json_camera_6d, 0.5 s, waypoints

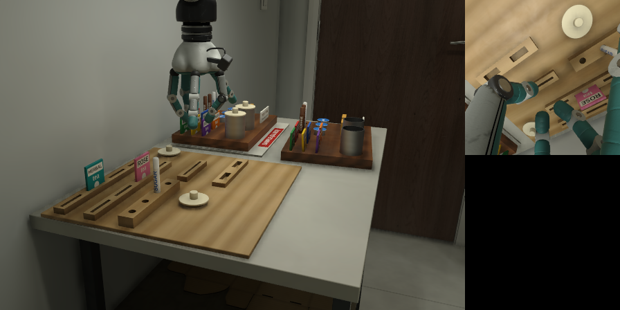R -70 -82 902, -1 94 33, -95 -11 30, 28, tips 0 -22 147, 112 -36 130, 13 18 146, -13 18 147, -112 -36 130. Base. Camera 1174, 1 -95 -33
{"arm": {"position": [-0.070, -0.082, 0.902], "rotation": [-0.320, 0.309, -0.896, -0.947, -0.110, 0.300], "gripper": 0.028, "thumb": [0.000, -0.022, 0.147], "index": [0.112, -0.036, 0.130], "middle": [0.013, 0.018, 0.146], "ring": [-0.013, 0.018, 0.147], "little": [-0.112, -0.036, 0.130]}, "base": [0.000, 0.000, 0.000]}

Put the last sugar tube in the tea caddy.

{"arm": {"position": [-0.143, -0.027, 0.815], "rotation": [-0.328, 0.307, -0.893, -0.945, -0.119, 0.306], "gripper": 0.028, "thumb": [0.000, -0.022, 0.147], "index": [0.113, -0.037, 0.128], "middle": [0.013, 0.018, 0.146], "ring": [-0.013, 0.018, 0.147], "little": [-0.113, -0.036, 0.129]}, "base": [0.000, 0.000, 0.000]}
